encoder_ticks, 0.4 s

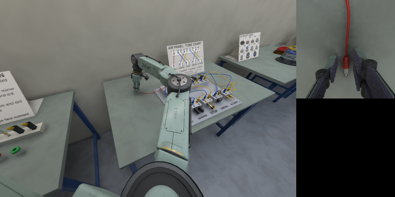R joints 6 100 -97 61 107 -87 -36, 806 294 851, -5 7 -100, -100 -1 5, 26. Torso joints 620. Base. Camera 234 25 1354, 69 21 -69, 30 -95 0
2111,3188,940,2746,3268,1061,1640,26,620,0,0,2048

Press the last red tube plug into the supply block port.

2110,3178,932,2748,3263,1074,1640,26,620,0,0,2048
